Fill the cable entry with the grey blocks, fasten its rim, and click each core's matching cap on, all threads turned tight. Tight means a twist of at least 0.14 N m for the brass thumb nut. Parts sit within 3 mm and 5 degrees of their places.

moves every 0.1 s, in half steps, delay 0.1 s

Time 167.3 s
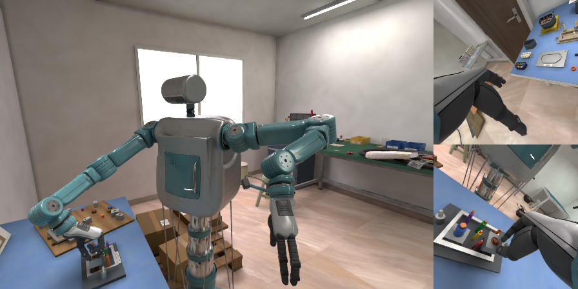C511 R388632415500600500595500531006t515532624i516561625m507544574e374570471 L532593360500600500501500600096t515512623i521394624m504394625e587528432

R499536503
R498532501
R498520501
hold
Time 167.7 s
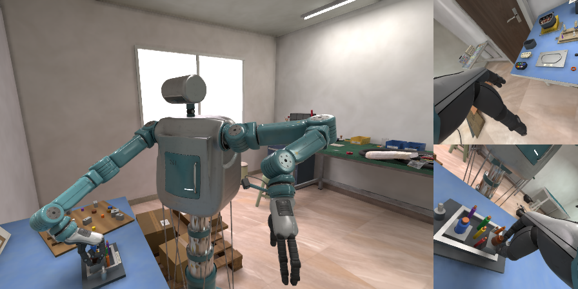C511 R388637415500600500595500531005t515532624i516560625m507544574e376571470 L532593360500600500501500600096t515512623i521394624m504394625e587528432

hold
Ri500502500
R498508501
R498518501
R499526503i499502501
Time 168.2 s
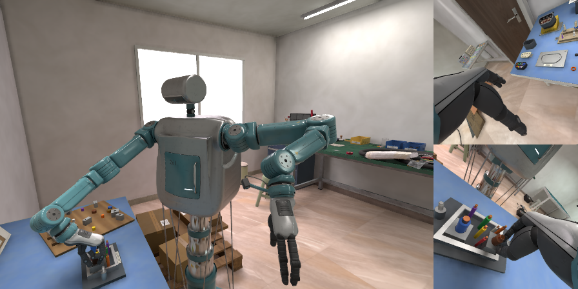C511 R388638415500600500595500531006t515532624i516561625m507544574e377572469 L532593360500600500501500600096t515512623i521394624m504394625e587528432

R500530504
R500528504
R498524505
Rt500501500
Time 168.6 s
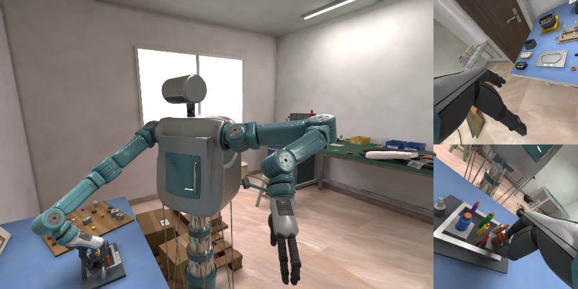C511 R388641415501600500595499531005t515531625i516559625m507544574e380572468 L533593360499600500501500600096t515512623i521394624m504394625e587528432

Ri499505502
Rt500502500i499506502
R495520504t500502499
R495498504i498507502
R497472503t500503499
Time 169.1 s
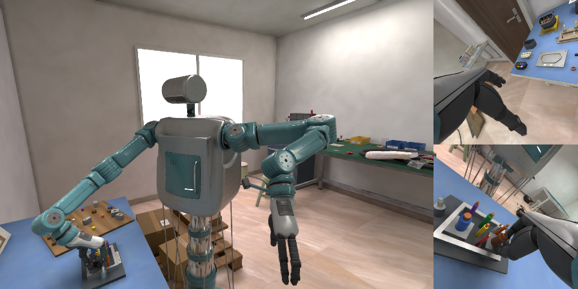C511 R388641415501600500595499531005t515531625i516559625m507544574e380572468 L533593360499600500501500600096t515512623i521394624m504394625e587528432

R501446502t500501500
R501436502i500498499e463482516
R500460500t500499501
R497486499t500499500i501497499
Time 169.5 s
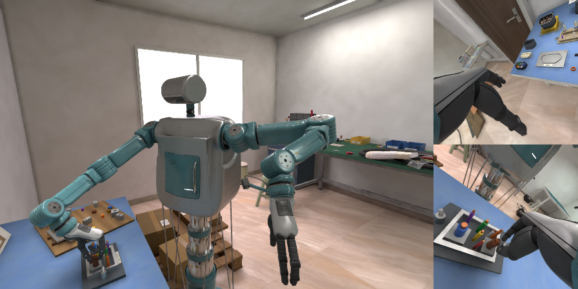C511 R388632415499600500595501531006t515533624i515564627m507544574e373571472 L532593360500600500501500600096t515512623i521394624m504394625e587528432

hold
hold
R496484517t500497500i499502500
R489472538t500492500i499508500
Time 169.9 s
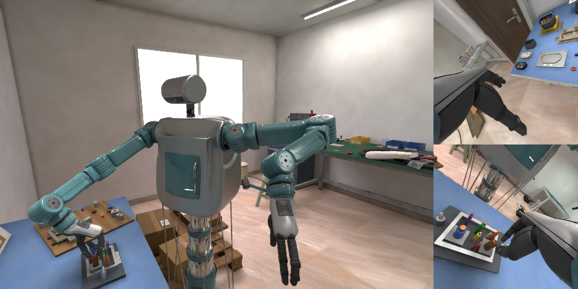C511 R388630415499600500595500531005t515532624i516561626m507544574e372570472 L532593360500600500501500600096t515512623i521394624m504394625e587528432

R476480578499498498500t500487500i499513500
R467494611t500485500i500515500
R463504628502496499500
R461508633502494499500e440502623
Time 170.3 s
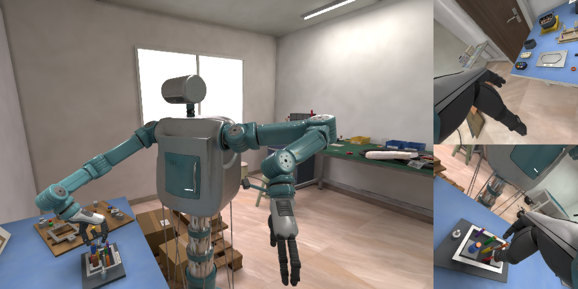C511 R383626430500600499595501532022t515521624i515573626m507544574e359573489 L532593360499600500501500600096t515512623i521394624m504394625e587528432

R461510635
R461510635501496497500
R461508633501494497500
R459508633502494499500
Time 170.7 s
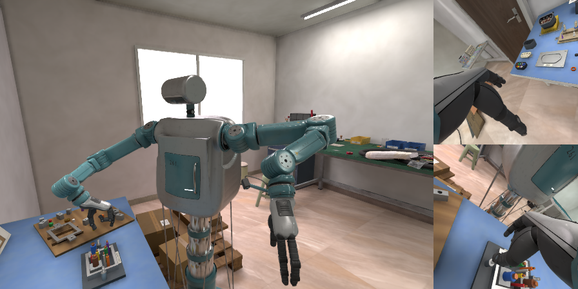C511 R375628459500600500594500535031t515515624i515578626m507544574e348572516 L532593360499600500501500600096t515512623i521394624m504394625e587528432

R461510633502494499500
R461510633502494499500
R461508633502494499500
R461508633500496500500
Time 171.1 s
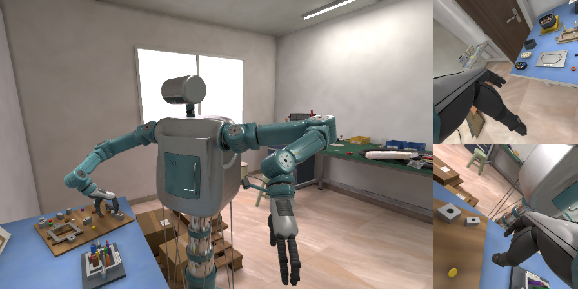C511 R366629487500600500592500539031t515515624i515578626m507544574e345562541 L532593360499600500501500600096t515512623i521394624m504394625e587528432

R462512626500496500500
R464518614
R476530578502498499500
R489540538
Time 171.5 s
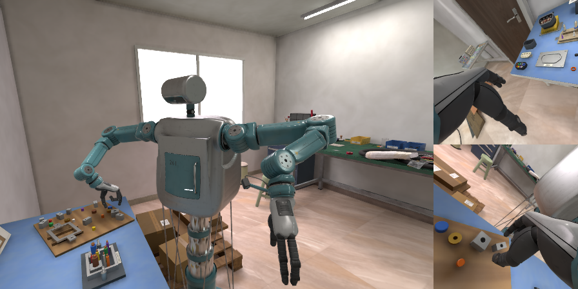C511 R358632514500600500591500541031t515515624i515578626m507544574e347546558 L532593360499600500501500600096t515512623i521394624m504394625e587528432

R496528512
R499510503
hold
hold
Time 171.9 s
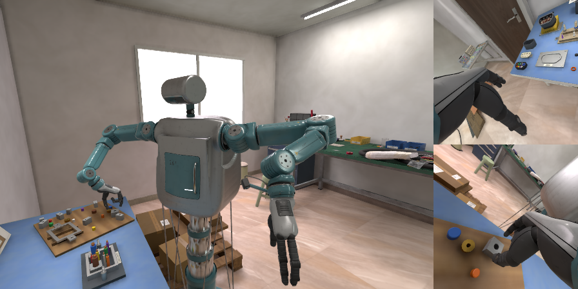C511 R356638519500600500591500542031t515515624i515578626m507544574e347546558 L532593360500600500501500600096t515512623i521394624m504394625e587528432

hold
hold
hold
R500516500
R499530498
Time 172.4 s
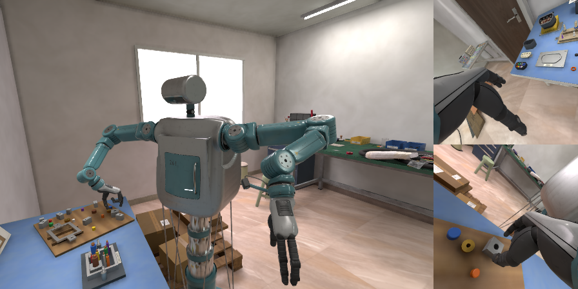C511 R356638519500600500591500542031t515515624i515578626m507544574e347546558 L532593360500600500501500600096t515512623i521394624m504394625e587528432

R500536500
R500532500
R500520500499498503500
R502508499
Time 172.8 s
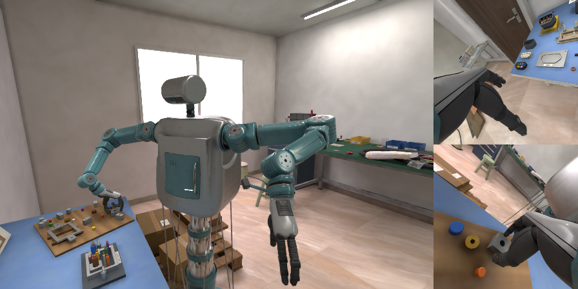C511 R356645519500600500591500542031t515515624i515578626m507544574e347551556 L532593360500600500501500600096t515512623i521394624m504394625e587528432

R501500502500500500500
hold
R500500500
Rt500503500i500497500
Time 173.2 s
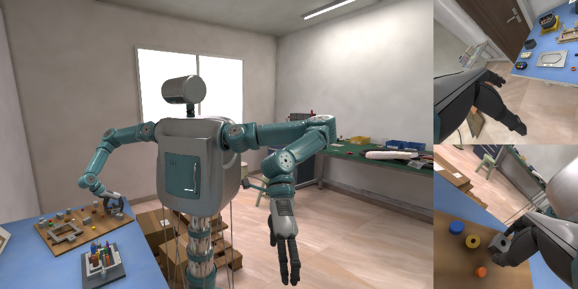C511 R356645519500600500591500542031t515515624i515578626m507544574e347551556 L532593360500600500501500600096t515512623i521394624m504394625e587528432

Rt500506500i500495500
Ri500495500
Rt500505500i500494500
Rt500504500i500494500
Rt500504500i500494500
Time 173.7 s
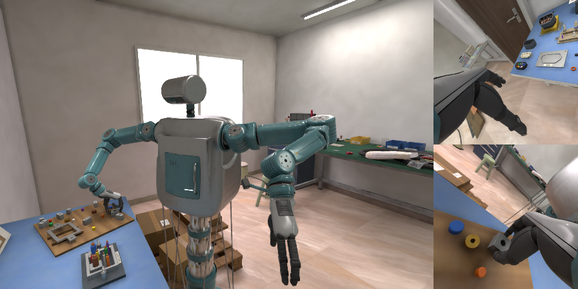C511 R356645519500600500591500542023t515520624i515573626m507544574e347551556 L532593360500600500501500600096t515512623i521394624m504394625e587528432

Rt500501500i500498500
Rt501506499i501493498m500500499
Rt501511498i502488497m500500497
Rt501515497i502485496
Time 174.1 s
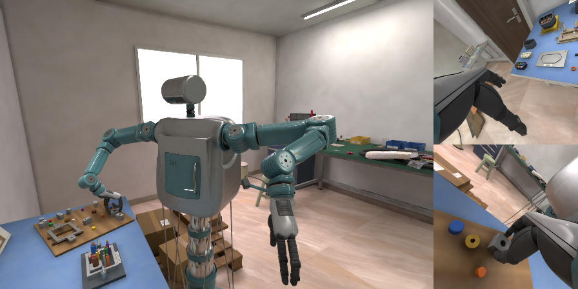C511 R356645519500600500591500542021t515521624i515570625m507544573e347551556 L532593360500600500501500600096t515512623i521394624m504394625e587528432

Ri501487497m500500497
Rt501515497i501485497m500500497
Rm500500497
Rm500500497
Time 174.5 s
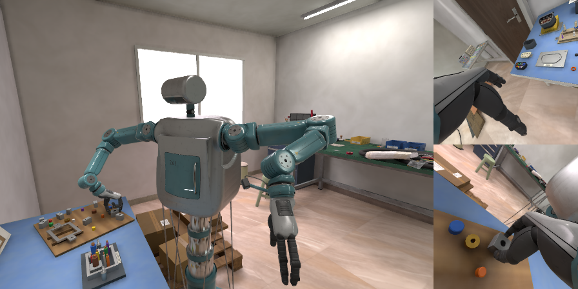C511 R356645519500600500591500542020t515522624i515569625m507544569e347551556 L532593360500600500501500600096t515512623i521394624m504394625e587528432

hold
R500494500i502486496m500500497
R500486500
R499462498
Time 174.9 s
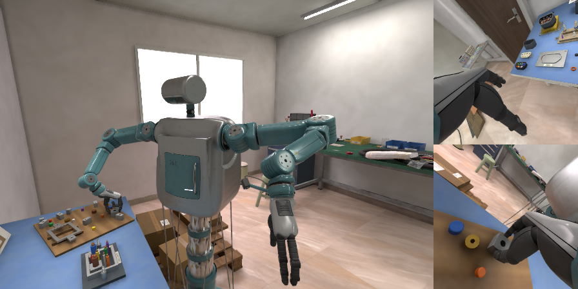C511 R356644519500600500591500542020t515522624i515569626m507544566e347551556 L532593360500600500501500600096t515512623i521394624m504394625e587528432

R503440490500502500500m500501497
R516430453500516500500
R531436413500534500500
R542454381499550498500
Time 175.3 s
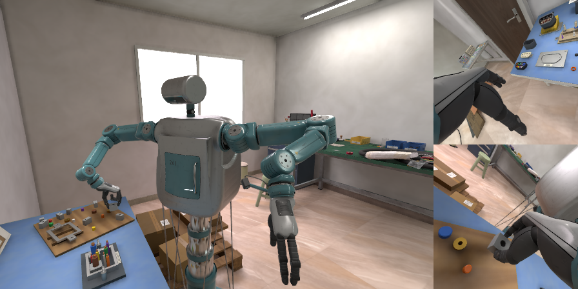C511 R359632512499600500594501535020t515522624i515569625m507545563e347546558 L532593360500600500501500600096t515512623i521394624m504394625e587528432

R548474368499560498500
R551484363500568500500e490542457
R551484363500572500500
R551484363500576500500
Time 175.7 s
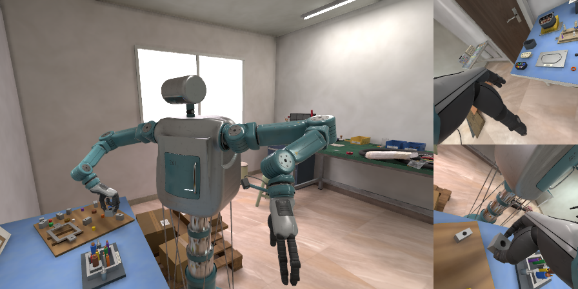C511 R369626485499600501600501490020t515522624i515569625m507545563e345554551 L532593360500600500501500600096t515512623i521394624m504394625e587528432

R551486363497576499500
R550486361497574499500
R551486363498570501500
R551486365498562501500
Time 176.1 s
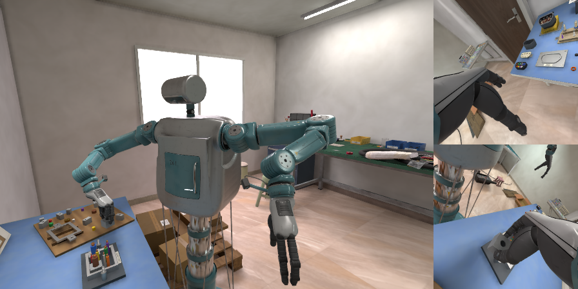C511 R380623455500600501580501440020t515522624i515569625m507545563e345563538 L532593360500600500501500600096t515512623i521394624m504394625e587528432

R547490375498552501500
R533510408498536501500
R519528448498520501500
R507526480498510501500
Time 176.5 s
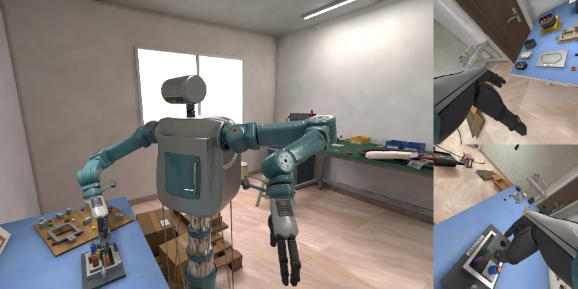C511 R389623433500600501557501418020t515522624i515569625m507545563e348573519 L532593360500600500501500600096t515512623i521394624m504394625e587528432

hold
R499502498498500501500
hold
hold
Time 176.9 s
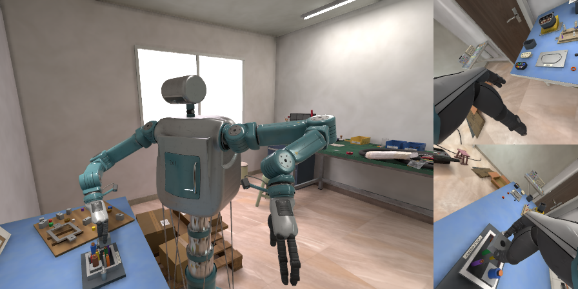C511 R389625431500600500555500416020t515522624i515569625m507545563e349575517 L532593360500600500501500600096t515512623i521394624m504394625e587528432

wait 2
R498500501502498499500t501519495i503483495
R498504501
R500510500502498499500i503482495
R500516500i502482495
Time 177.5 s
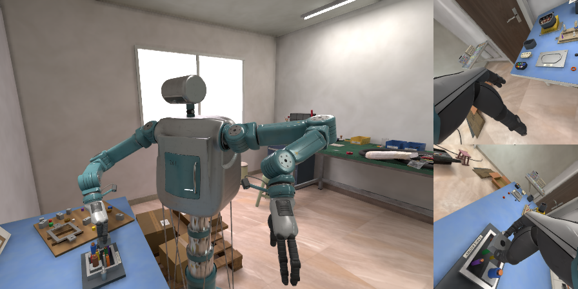C511 R389626431501600501555501417020t515522624i516569625m507545563e349575517 L532593360500600500501500600096t515512623i521394624m504394625e587528432

R500520500
R500524500
R500524500
R500522500
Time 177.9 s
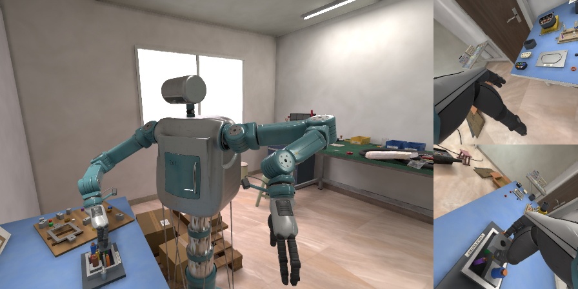C511 R389631431501600501556501417020t515522624i515569625m507545563e350577517 L532593360500600500501500600096t515512623i521394624m504394625e587528432

R501522502
R501522502
R501516502
hold
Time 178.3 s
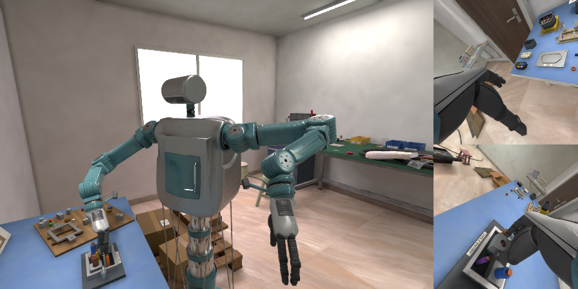C511 R389634431501600501556501417020t515522624i515569625m507545563e351578517 L532593360500600500501500600096t515512623i521394624m504394625e587528432

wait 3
R498502501t501509498i501491498
R500500500t501500500i500499500
R500498500t500499500i500501500
R500494500t500499500i500501500
R499480503498500501500t500498500i500502500
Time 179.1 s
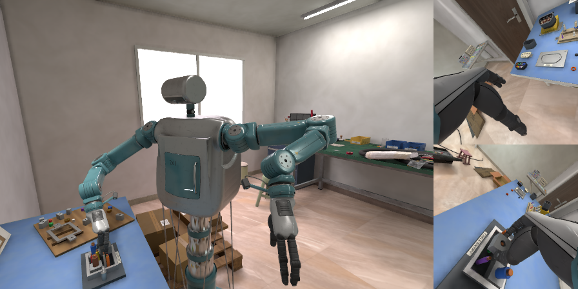C511 R389634431501600501556501417022t515521624i515571626m507545563e351578517 L532593360500600500501500600096t515512623i521394624m504394625e587528432

R500468500496500501500t500497500i500502500
R500474500i500503500
Rt500499500m500499503
Rm500499507
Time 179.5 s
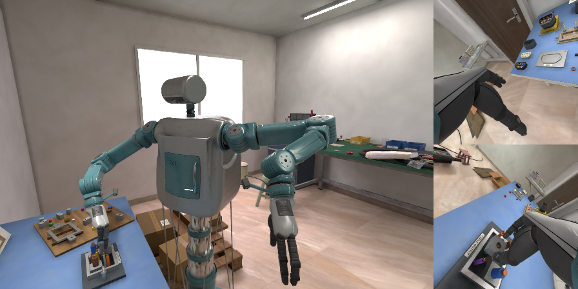C511 R389630431500600500556500417026t515518624i515573626m507545563e350577518 L532593360500600500501500600096t515512623i521394624m504394625e587528432

Rm500499509
R500500500500498500500t500503500i500496500m499500509
R500500500500486500500t500505500i500494500
R499500498500472500500i500494500
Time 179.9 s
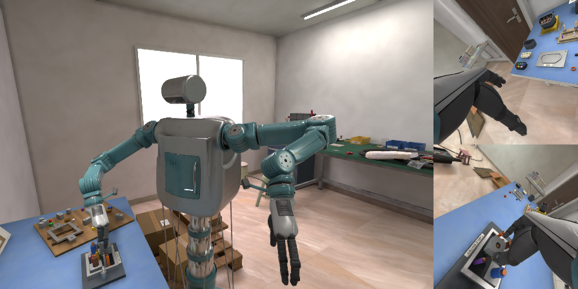C511 R389629431500600500556500417025t515519624i515574626m507543572e350577518 L532593360500600500501500600096t515512623i521394624m504394625e587528432

R499500498500466500500t500504500i500494500e497488480
R499500498500466500500t500504500
R499500498500466500500t500504500
R499500498500466500500t500504500
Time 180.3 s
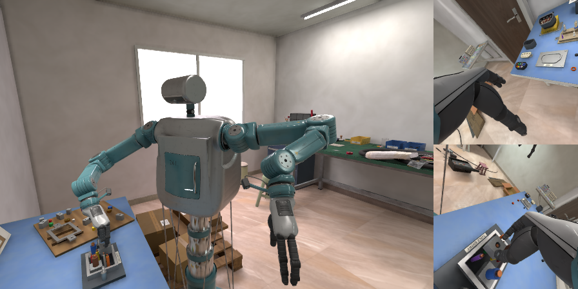C511 R389629431500600500573500432017t515524624i515568626m506544574e350575514 L532593360500600500501500600096t515512623i521394624m504394625e587528432

R497500499500466500500t501505499i501493498m500500499
R497500499500468500500t500501500i500499500m501500500
R500500500500480500500
R500502500t500499501
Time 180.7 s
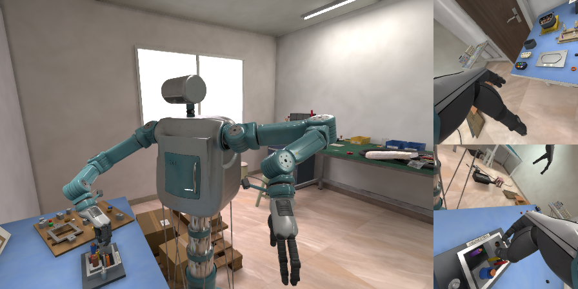C511 R388629431500600500588500452010t515528624i516563625m506543574e351575509 L532593360500600500501500600096t515512623i521394624m504394625e587528432

R500508500m499500500
R500516500m499500500
R500524500
R501532502
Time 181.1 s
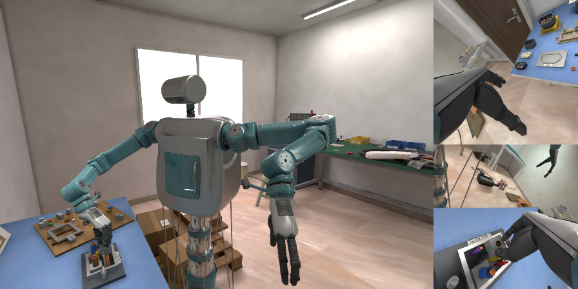C511 R388631431500600499589500455012t515527625i515565626m506543574e352576508 L532593360500600500501500600096t515512623i521394624m504394625e587528432

R499536503
R499538503
R501538502t500501499
R501538502
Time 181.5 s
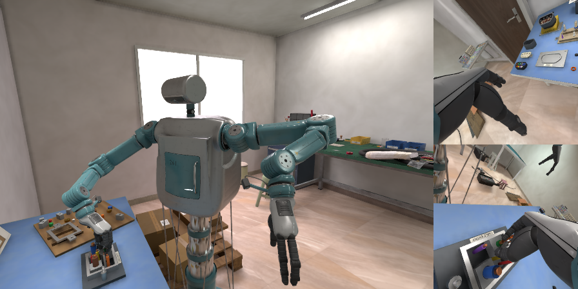C511 R388637431500600499589500455012t515527625i515565626m506543574e353578508 L532593360500600500501500600096t515512623i521394624m504394625e587528432

R501534502
R500528504
R498524505t501502500i499502500
R498524505
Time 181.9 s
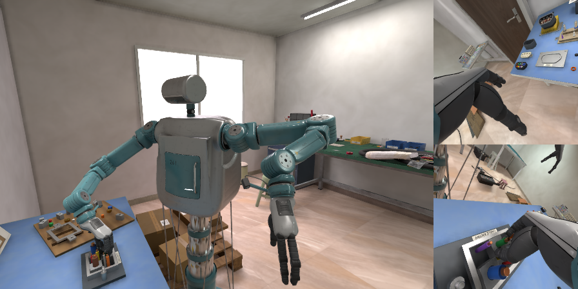C511 R389641431500600499589499455012t515527624i516564625m506543574e354580508 L533593360500600500501500600096t515512623i521394624m504394625e587528432

Ri499503500
Rt501501500i500501500
R500520504t501505499i500496499m500500499
R500498504t501510498i501490498m500500497
R500470504t502517495i502484495
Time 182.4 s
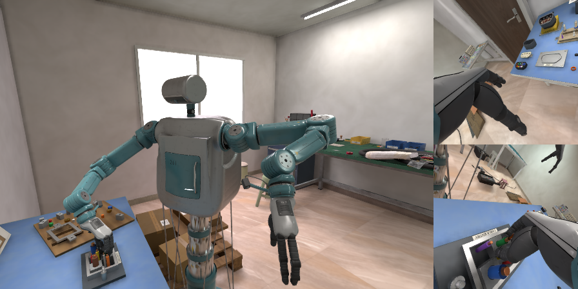C511 R389641431500600499589500455012t515527624i515565625m506544574e354580508 L533593360500600500501500600096t515512623i521394624m504394625e587528432

R500442500t502515496i503486496m500500497
R498436501500500500500t499492502i499507502m500500502
R501456502t499488503i499510502
Rt499487503
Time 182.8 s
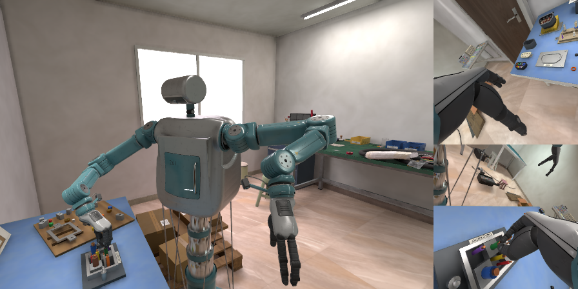C511 R389632431500600500589500455000t516539621i517555623m506543571e352576508 L532593360500600500501500600096t515512623i521394624m504394625e587528432

Rt500495501i499504501
Rm500500501
R500500500t500501500
hold
R499502498
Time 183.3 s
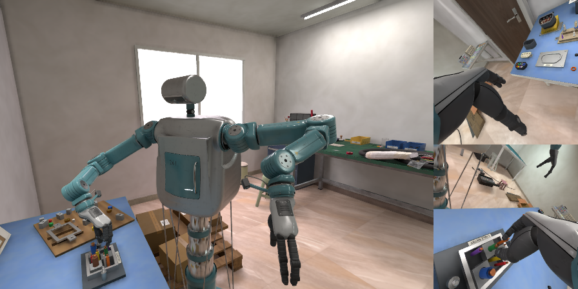C511 R389630431500600500589500455013t515527624i515567626m506543574e352576508 L532593360500600500501500600096t515512623i521394624m504394625e587528432

hold
hold
hold
R489484511500502500500t500497500i500503499
R471470524500506500500
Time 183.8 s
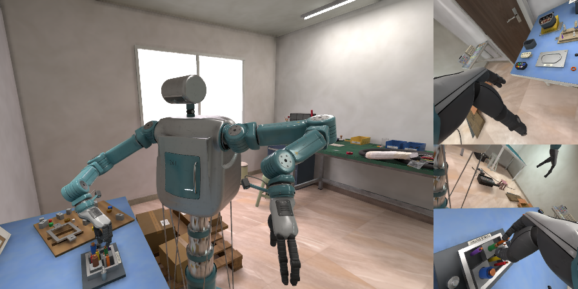C511 R389630431500600500589500455012t515528624i515567626m506543574e352576508 L532593360500600500501500600096t515512623i521394624m504394625e587528432

R441476546500516500500i500502500
R417494568502526499500
R401502578500534500500
R398506582500540500500
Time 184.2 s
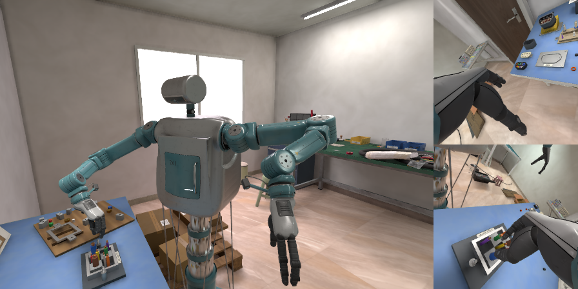C511 R377626440500600500584500445017t515525624i515569626m506544575e347571521 L532593360499600500501500600096t515512623i521394624m504394625e587528432

R397506584500546500500
R395508585500550500500
R395508585500552500500
R396508582500552500500
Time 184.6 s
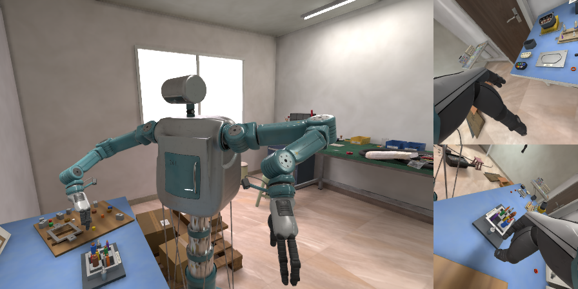C511 R355627458500600500561500421017t515525624i515569626m506544575e345561544 L532593360499600500501500600096t515512623i521394624m504394625e587528432

R396506582500554500500
R396506582502556499500
R396506582502556499500
R395508585501554502500
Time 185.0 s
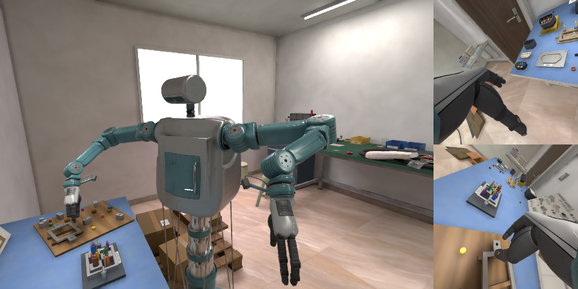C511 R332628476501600500525500403017t515525624i515569626m506544575e347547557 L532593360500600500501500600096t515512623i521394624m504394625e587528432

R395508585501552502500
R397508584500550500500
R397508584500548500500
R397508584501544502500
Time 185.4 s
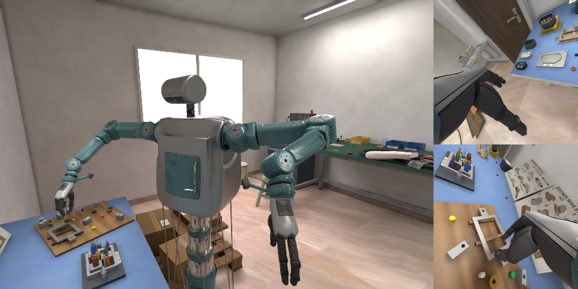C511 R310630493501600500486500401017t515525624i515569626m506544575e348539561 L532593360500600500501500600096t515512623i521394624m504394625e587528432

R403512578501536502500
R413518570500530500500
R443530547500520500500
R472538523500512500500
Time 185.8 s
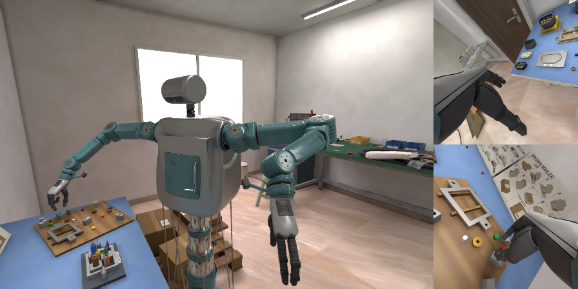C511 R289632510500600500459500409017t515525624i515569626m506544575e348543560 L532593360500600500501500600096t515512623i521394624m504394625e587528432

R492528507
R498510501503502501500
hold
hold
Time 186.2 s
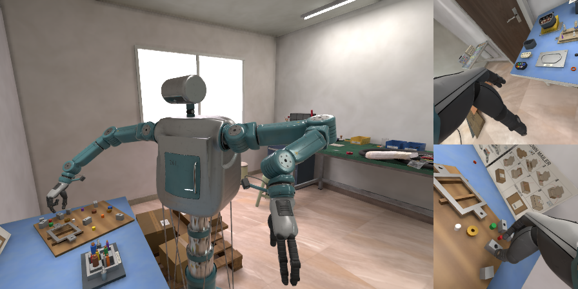C511 R285638513500600500454500411017t515525624i515569626m506544575e347549558 L532593360500600500501500600096t515512623i521394624m504394625e587528432

hold
hold
hold
R502516499498500501500
R501532497
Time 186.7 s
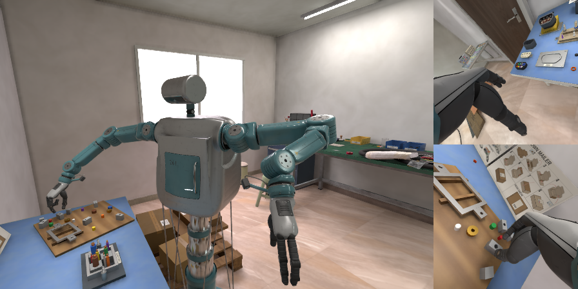C511 R285638513500600500454500411017t515525624i515569626m506544575e347548558 L532593360500600500501500600096t515512623i521394624m504394625e587528432

R500538500
R500532500
R500518500
R500506500
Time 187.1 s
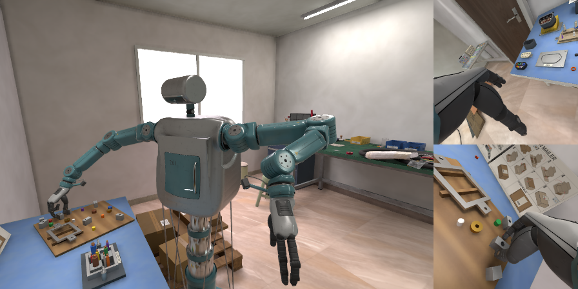C511 R285645513500600500454500411017t515525624i515569626m506544575e348554556 L532593360500600500501500600096t515512623i521394624m504394625e587528432

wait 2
Rt500503500i500496500
Rt500506500i500494500
Ri500494500
Rt500505500i500494500
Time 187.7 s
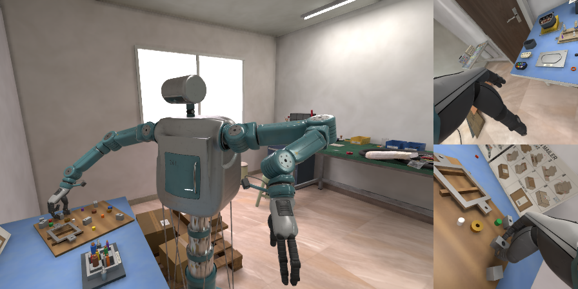C511 R285645513500600500454500411013t515527624i515566626m506544575e348555555 L532593360500600500501500600096t515512623i521394624m504394625e587528432

Rt500504500i500494500
Rt500504500i501493500
Rt500503499i500495498
Rt501509497i502491496m500500497
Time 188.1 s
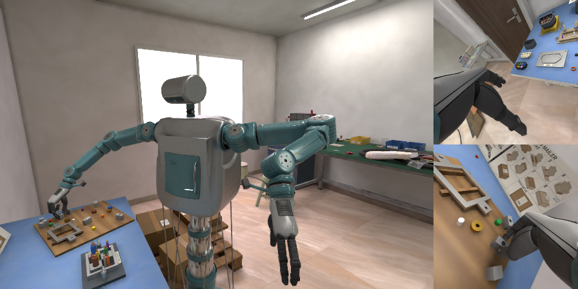C511 R285645513500600500454500411007t515531625i515561626m506544575e348555555 L532593360500600500501500600096t515512623i521394624m504394625e587528432

Rt501515495i502487494
Ri502487495m500500497
Rm500500497
Rm500500497
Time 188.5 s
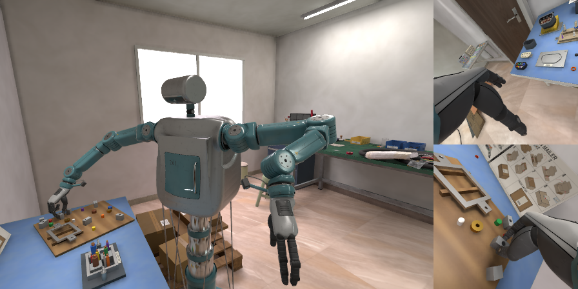C511 R285645513500600500454500411005t515532624i516560625m506544572e348555555 L532593360500600500501500600096t515512623i521394624m504394625e587528432

Rt502514496m500500497e504508505
Rm500500497
Re508514510
Ri502487496m500500497
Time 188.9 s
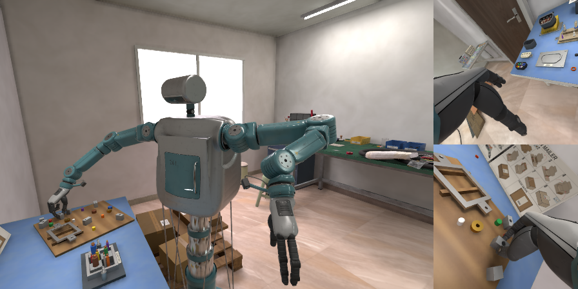C511 R285645513500600500454500411005t515532624i516560625m506544568e348556556 L532593360500600500501500600096t515512623i521394624m504394625e587528432

Re510516509
Rm500500497e510520509
Re512522508
Rm500501497e511522506
